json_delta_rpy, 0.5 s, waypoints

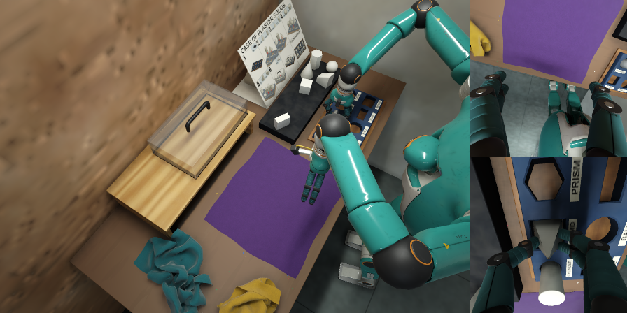R 408 -276 54, 0 1 -100, -98 20 0, 27, tips 0 -23 145, 12 22 147, -12 22 146. L 431 170 296, 0 0 -100, 1 -100 0, 126, tips 0 75 145, 12 -74 147, -12 -74 147. Base. Camera 469 633 1121, 21 -47 -86, -93 -36 -4

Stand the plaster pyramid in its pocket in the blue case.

{"right": {"position": {"x": -0.1, "y": 0.0, "z": 0.1}, "grip": 0.38, "thumb": {"thumb_x": 0.0, "thumb_y": -13.5, "thumb_z": 0.2}, "index": {"index_x": 0.0, "index_y": 13.1, "index_z": 0.1}, "middle": {"middle_x": 0.0, "middle_y": 13.1, "middle_z": 0.0}}, "left": {"position": {"x": -0.1, "y": 0.0, "z": 0.5}}}
